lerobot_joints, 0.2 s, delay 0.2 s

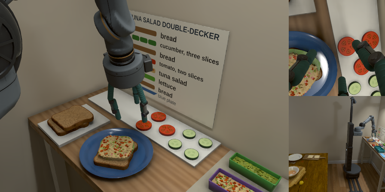R joints -38 13 51 110 -16 2 98, 583 280 93, 27 11 -96, 81 52 29, 78. Torso joints 916. Camera 153 -199 507, 62 62 -49, 71 -70 1
{"j1.pos": -38.4, "j2.pos": 13.5, "j3.pos": 51.4, "j4.pos": 109.9, "j5.pos": -16.5, "j6.pos": 2.3, "j7.pos": 97.9, "grip.pos": 61, "t1.pos": 916.0}

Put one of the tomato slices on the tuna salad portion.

{"j1.pos": -23.5, "j2.pos": -5.4, "j3.pos": 62.7, "j4.pos": 79.6, "j5.pos": -10.5, "j6.pos": 38.3, "j7.pos": 78.9, "grip.pos": 50, "t1.pos": 916.0}
